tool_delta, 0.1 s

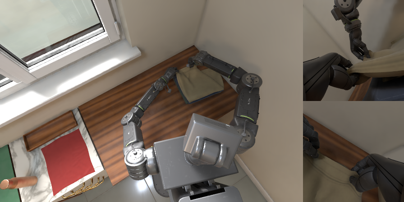R 229 981 647, 4 99 -15, -21 16 96, 0, tips 13 42 100, 18 51 106, 3 50 106, -11 44 103, -24 45 92. L 125 989 611, 47 71 53, -47 71 -53, 0, tips 16 -41 101, 20 -54 107, 2 -47 105, -11 -41 102, -23 -43 92. Base. Camera 1068, -5 93 37, 100 5 0

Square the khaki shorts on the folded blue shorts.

R491502495500501502500t505521486i498478490m501488494r500500500l500500500 L500498497500500500500t502476484i496527488m502510495r500500500l500500500
